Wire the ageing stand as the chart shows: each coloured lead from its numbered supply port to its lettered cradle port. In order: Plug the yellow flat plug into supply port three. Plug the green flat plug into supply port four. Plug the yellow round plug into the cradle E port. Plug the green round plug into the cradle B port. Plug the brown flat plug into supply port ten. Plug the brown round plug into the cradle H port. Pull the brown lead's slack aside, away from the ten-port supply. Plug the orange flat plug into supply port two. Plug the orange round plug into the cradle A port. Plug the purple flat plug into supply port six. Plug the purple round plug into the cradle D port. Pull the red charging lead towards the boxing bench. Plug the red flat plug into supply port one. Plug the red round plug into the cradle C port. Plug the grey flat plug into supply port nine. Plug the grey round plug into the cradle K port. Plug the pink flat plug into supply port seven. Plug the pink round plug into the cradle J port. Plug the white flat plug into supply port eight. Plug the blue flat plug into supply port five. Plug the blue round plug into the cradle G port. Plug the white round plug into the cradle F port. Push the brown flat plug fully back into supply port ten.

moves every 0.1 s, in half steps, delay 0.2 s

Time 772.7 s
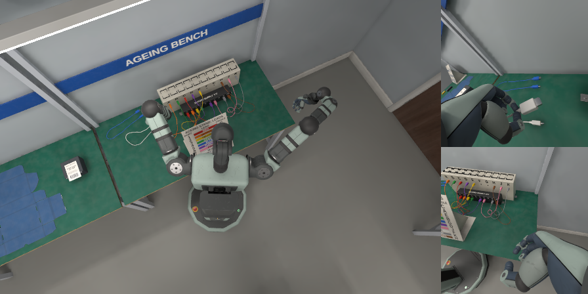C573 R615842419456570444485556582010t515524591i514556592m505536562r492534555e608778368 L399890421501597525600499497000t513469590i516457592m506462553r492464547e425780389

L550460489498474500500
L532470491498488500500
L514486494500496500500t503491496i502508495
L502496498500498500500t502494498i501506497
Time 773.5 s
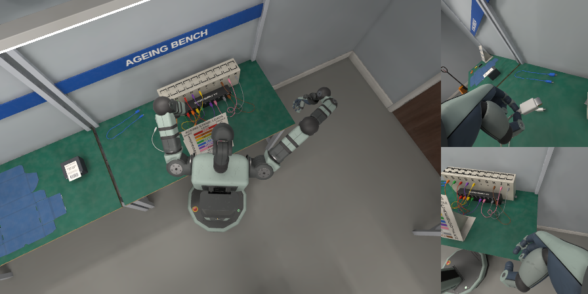C573 R615842419456570444485556582010t515524591i514556592m505536562r492534555e608778368 L414878418493597524596500529000t513470590i516457592m506462553r492464547e438773389

hold
L498502498
L498502498
hold
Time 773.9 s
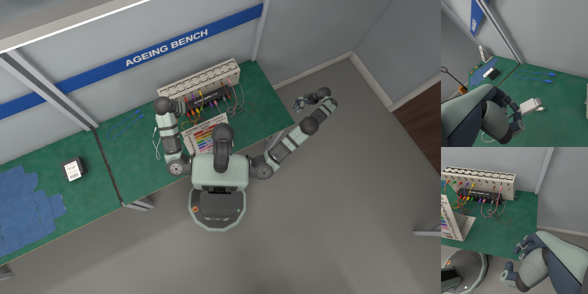C573 R615842419456570444485556582010t515524591i514556592m505536562r492534555e608778368 L414878418493597524596500529000t513470590i516457592m506462553r492464547e438773389

hold
hold
hold
B502496498
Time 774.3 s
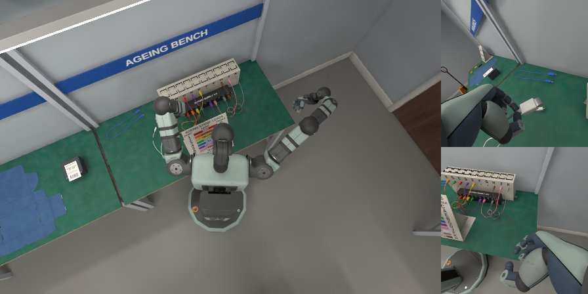C573 R615842419456570444485556582010t515524591i514556592m505536562r492534555e608778368 L414879418493597524596500529000t513470590i516457592m506462553r492464547e438773389

B507487494
B513476489
B518466484
B522457479
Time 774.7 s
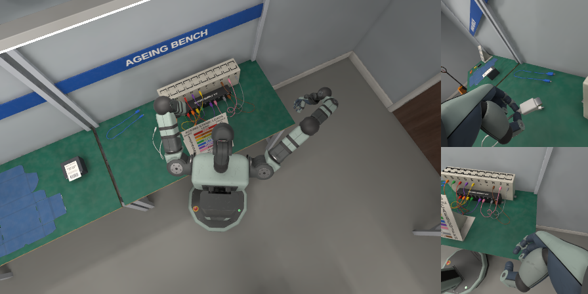C573 R618840419456571445486556582010t515524591i514556592m505536562r492534555e615778369 L418879421494597524596499527000t513470590i516457592m506462553r492464547e445773393

B525451476
B527447475
B529444474
B529444473
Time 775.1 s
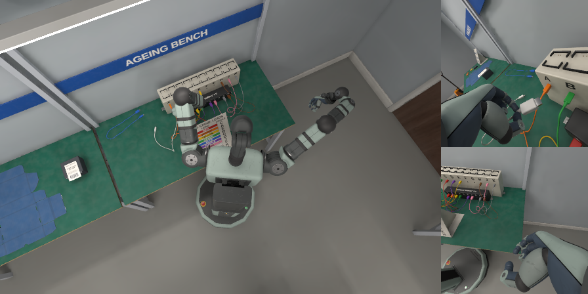C573 R643842421452570447491556582010t515524591i514556592m505536562r492534555e633779370 L443879434495597524598500522000t513470590i516457592m506462553r492464547e465773403

B527447474
B525451477
B522458480
B517466483
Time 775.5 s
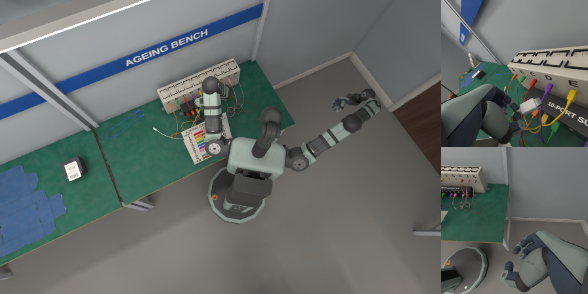C573 R677842421448570451497556583010t515524591i514556592m505536562r492534555e663778371 L478879450497597525599500514000t513470590i516457592m506462553r492464547e497773417

B512475488
B508486494
hold
hold
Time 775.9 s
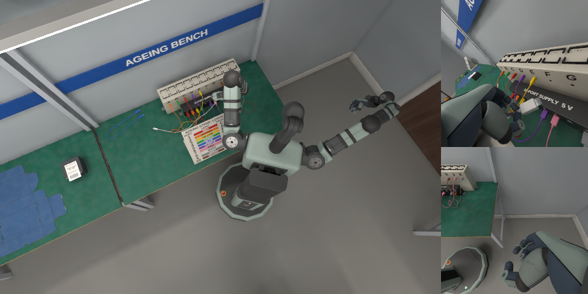C573 R699842419445570454502556583010t515524591i514556592m505536562r492534555e681777370 L502878459498597525600500509000t513470590i516457592m506462553r492464547e518773425

hold
hold
hold
hold
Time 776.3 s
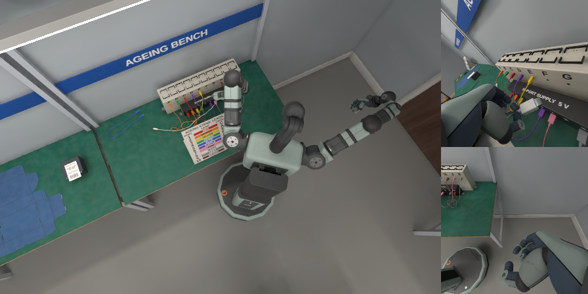C573 R699841419446570454502556583010t515524591i514556592m505536562r492534555e682778370 L502879459498597525600499509000t513470590i516457592m506462553r492464547e520773426

hold
hold
hold
L517502502498492500500
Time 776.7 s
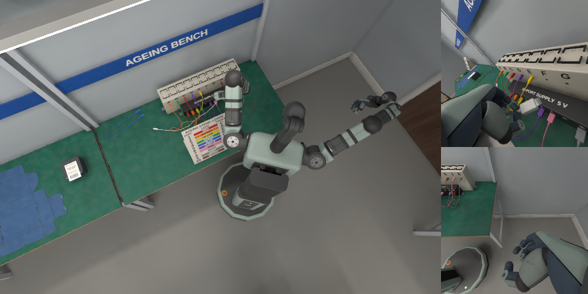C573 R700842419445570454502556583010t515524591i514556592m505536562r492534555e683778370 L503878459498597525600500508000t513470590i516457592m506462553r492464547e521773426

L538506505496480501500
L543518498494466499500
L534538488492456500500
L523566482492454500500
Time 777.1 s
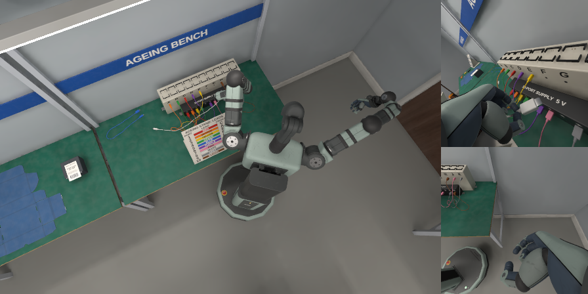C573 R700841419446570454502556583010t515524591i514556592m505536562r492534555e683778370 L508880460495597523598500519000t513470590i516457592m506462553r492464547e526777428

L514588482493458497500
L507600488495468497500t502493497i501507496
R495498497 L504602493497480497500t502495498i501505497
L503596497498490499500
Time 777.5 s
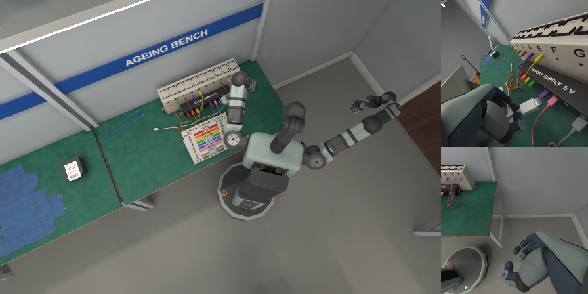C573 R700842419445570454502556583010t515524591i514556592m505536562r492534555e683778370 L513896457490598514587502550000t513470590i516457592m506462553r492464547e531795436

L504584499t502494497i499506496
L502564500500498500500t502493496i501507495m500500499
L500544500t502494497i501506496
L498524500501500498500t502495498i501505497
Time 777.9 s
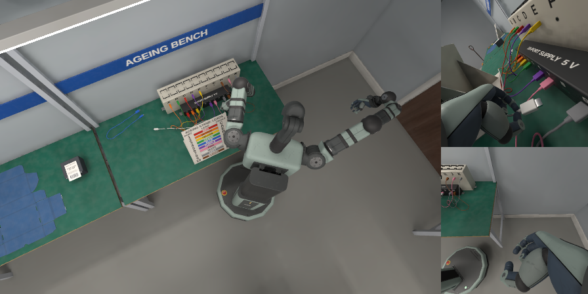C573 R700842419446570454502556583010t515524591i514556592m505536562r492534555e683778370 L514914457489599512583502556000t513470591i516457592m506462553r492464547e533809438

hold
hold
Lm500500501
hold
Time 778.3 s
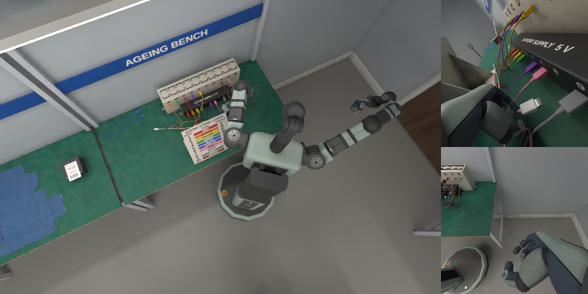C573 R700842419445570454502556583010t515524591i514556592m505536562r492534555e683778370 L514921457490599512582502557000t513470590i516457592m506462553r492464547e534815438

hold
hold
L496498499
hold
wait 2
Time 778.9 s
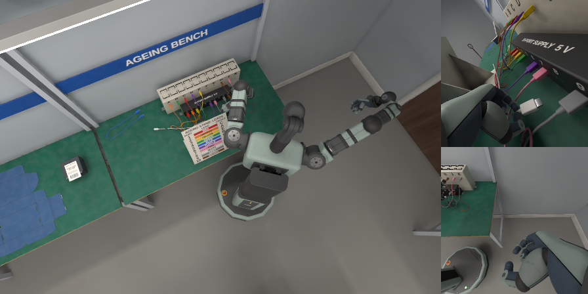C573 R700842419445570454502556583010t515524591i514556592m505536562r492534555e683778370 L514920457490599512583502556000t513470590i516457592m506462553r492464547e534815438

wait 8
L493498506503494497500
L489498515505490497500
L488500517509486494500
L487502515512482491500
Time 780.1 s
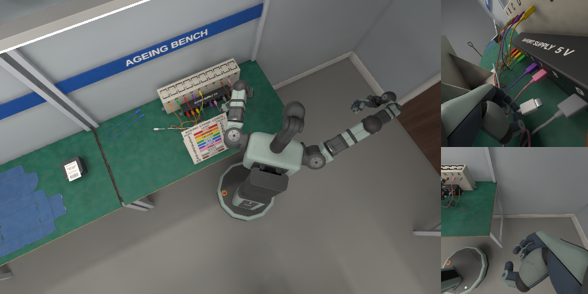C573 R700842419445570454502556583010t515524591i514556592m505536562r492534555e683778370 L514920458491599514581500559000t513470590i516457592m506462553r492464547e533815438

L488500517512482491500
L490498517509486494500
L489498515505492497500
L489500515
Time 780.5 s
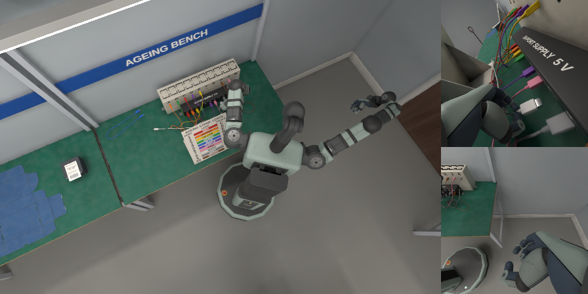C573 R700842419446570454502556583010t515524591i514556592m505536562r492534555e683778370 L511920463494598521572490569000t513470590i516457592m506462553r492464547e527814439

L494500508
hold
L498498499
hold
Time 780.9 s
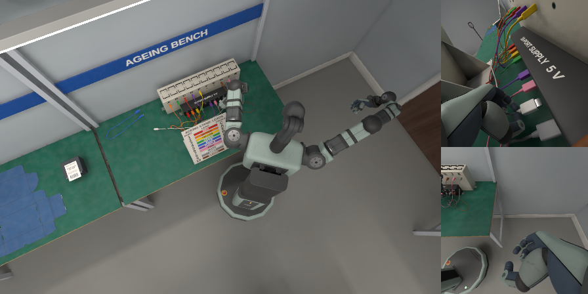C573 R700842419445570454502556583010t515524591i514556592m505536562r492534555e683778370 L510920466494597522571489569000t513470590i516457592m506462553r492464547e526815439

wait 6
L498500500
L497502503502500500500
L495500505
L494500508
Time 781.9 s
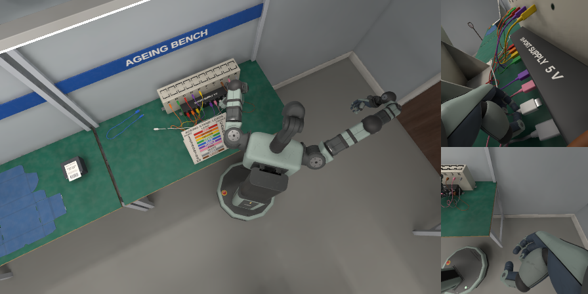C573 R700842419445570454502556583010t515524591i514556592m505536562r492534555e683778370 L510921466494597522571489569000t513470590i516457592m506462553r492464547e526815439

L492500508
L492498508
L489496515t502494497i501506496
L486496520t503493497i502507496
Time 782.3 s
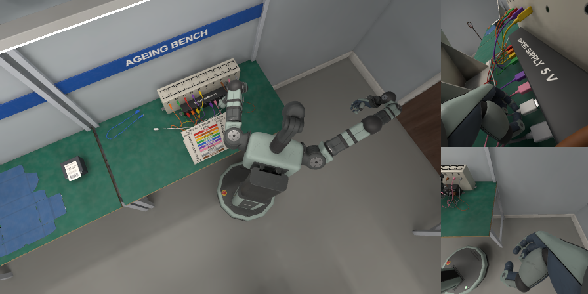C573 R700842419445570454502556583010t515524591i514556592m505536562r492534555e683778370 L509921468494597522571488569000t512470590i516457592m506462553r492464547e526816439

L485498522t504492497i502508495m500500499
L485498524t505491496
L487498522i502510494
Lt505490495i502511493
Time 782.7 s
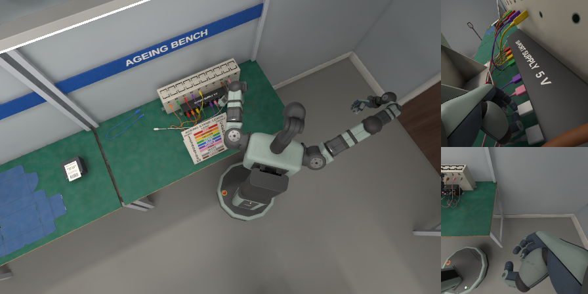C573 R700842418445570454502556583010t515524591i514556592m505536562r492534555e683778370 L508920470494597522571489569000t511469590i516457592m506462553r492464547e527817439

L493498506
L497498497
L502498491i502511493
L503500487
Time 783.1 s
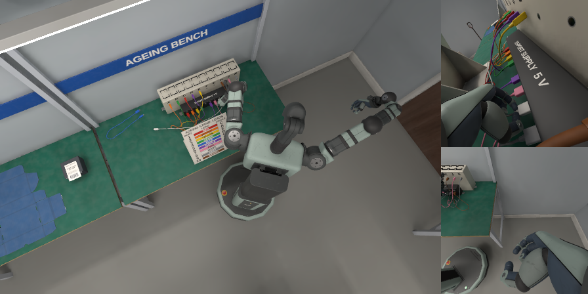C573 R700842419445570454502556583010t515524591i514556592m505536562r492534555e683778370 L508920470494597522571488569000t511469590i516457592m506462553r492464547e527818439

Lt504491495i502509494
L502498491t503492496i501508495
L502498491t503490495i502508494
Lt503489494i502509494
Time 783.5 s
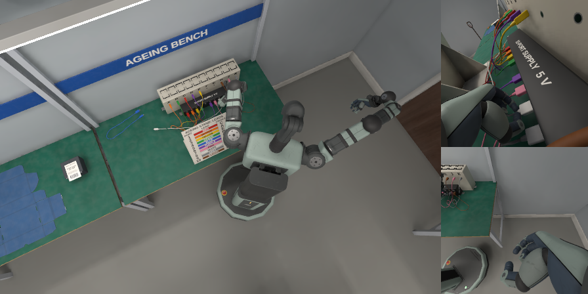C573 R700842419446570454502556583010t515524591i514556592m505536562r492534555e683778370 L508921469494597523571488569000t513470591i516458592m506462552r492464547e526816439

hold
hold
hold
hold
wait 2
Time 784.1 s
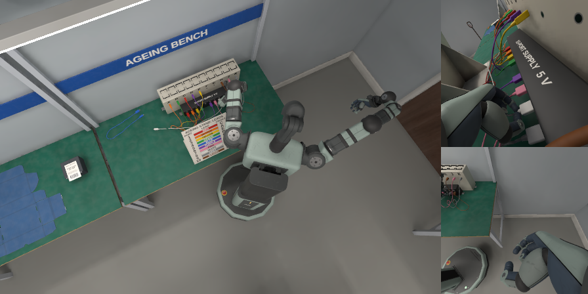C573 R700842419446570454502556583010t515524591i514556592m505536562r492534555e683778370 L508921469494597523571488569000t513470591i516458592m506462552r492464547e526816439

R499498494
hold
hold
hold
L499498496500500500500
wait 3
